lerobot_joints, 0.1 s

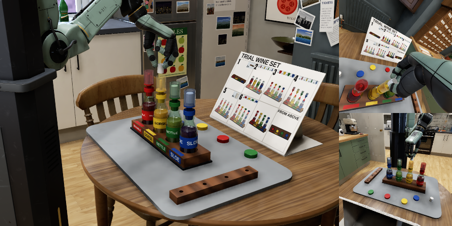R joints 17 -3 122 -31 -96 49, 449 -214 290, 0 0 -100, 25 -97 0, 13, tips 20 38 148, 30 71 150, 8 71 150, -13 52 67. Torso joints 833. Base. Camera -754 -533 576, 91 22 -35, 23 -97 0
{"j1.pos": 17.2, "j2.pos": -3.0, "j3.pos": 121.6, "j4.pos": -31.2, "j5.pos": -96.0, "j6.pos": 48.6, "grip.pos": 11, "thumb_x.pos": 19.8, "thumb_y.pos": 38.5, "thumb_z.pos": 148.0, "index_x.pos": 30.4, "index_y.pos": 70.8, "index_z.pos": 149.9, "middle_x.pos": 7.7, "middle_y.pos": 70.8, "middle_z.pos": 149.7, "ring_x.pos": -13.5, "ring_y.pos": 52.2, "ring_z.pos": 67.0, "t1.pos": 833.5, "forward.pos": 0.0, "left.pos": 0.0, "turn_left.pos": 0.0}

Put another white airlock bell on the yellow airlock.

{"j1.pos": 17.3, "j2.pos": -3.2, "j3.pos": 121.4, "j4.pos": -31.1, "j5.pos": -95.7, "j6.pos": 48.7, "grip.pos": 0, "thumb_x.pos": 19.0, "thumb_y.pos": 46.5, "thumb_z.pos": 146.0, "index_x.pos": 29.4, "index_y.pos": 66.0, "index_z.pos": 148.0, "middle_x.pos": 7.5, "middle_y.pos": 66.0, "middle_z.pos": 147.8, "ring_x.pos": -13.5, "ring_y.pos": 52.2, "ring_z.pos": 66.9, "t1.pos": 833.5, "forward.pos": 0.2, "left.pos": 0.0, "turn_left.pos": 0.0}
